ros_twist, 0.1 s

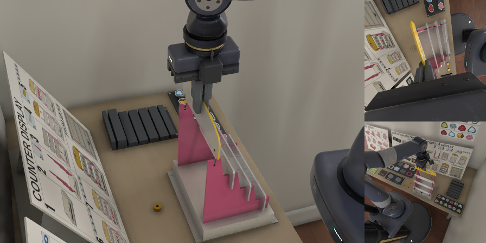R 424 -69 259, 0 -1 -100, -99 -13 0, 2. Base. Camera 591 583 788, -15 -75 -65, -98 18 3

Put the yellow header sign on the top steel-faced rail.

twist: {linear: {x: 0.000, y: 0.003, z: -0.006}, angular: {x: 0.00, y: 0.00, z: 0.00}}
gripper: {position: 0.000}
cmd_vel: {linear: {x: 0.000, y: 0.000}, angular: {z: 0.00}}
